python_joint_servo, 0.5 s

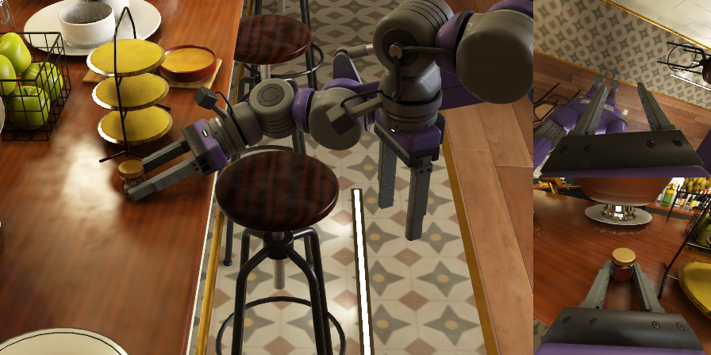R joints 15 35 106 67 39 106, 773 -253 13, 88 35 -33, 37 -93 0, 38. L joints -30 10 72 -3 85 -124, 404 -55 114, 0 0 -100, 42 -91 0, 56. Torso joints 318. Camera 511 770 761, 5 -81 -58, -100 -4 -3
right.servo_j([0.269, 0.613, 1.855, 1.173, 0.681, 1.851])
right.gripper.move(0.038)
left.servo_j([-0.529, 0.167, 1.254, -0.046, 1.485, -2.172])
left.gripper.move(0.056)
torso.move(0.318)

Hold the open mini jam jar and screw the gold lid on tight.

right.gripper.move(0.066)
